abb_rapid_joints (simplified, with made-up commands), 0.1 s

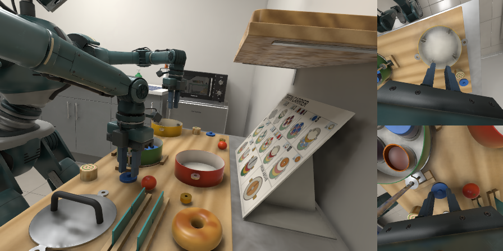R joints 99 35 -113 105 -87 71 -7, 436 -136 859, -1 0 -100, 97 -26 -1, 30. L joints 102 63 -97 108 96 -92 14, 434 302 964, 1 0 -100, 50 87 0, 23. Torso joints 353. Base. Camera 650 -600 1127, -14 96 -26, 98 18 11
T_ROB_R: MoveAbsJ [99.2,35.2,-112.7,105.2,-86.7,71.3,-7.1], v10, fine, tool0;
T_ROB_R: g_MoveTo 29.5;
T_ROB_L: MoveAbsJ [102.3,63.2,-97.2,107.6,96.1,-91.8,14.3], v10, fine, tool0;
T_ROB_L: g_MoveTo 23.3;
Set_torso [352.9];
Set_base [0.0,0.0,0.0];

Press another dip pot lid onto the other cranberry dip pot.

T_ROB_R: MoveAbsJ [98.3,35.0,-113.1,104.9,-87.7,70.5,-6.9], v80, fine, tool0;
Set_base [0.2,0.0,0.0];
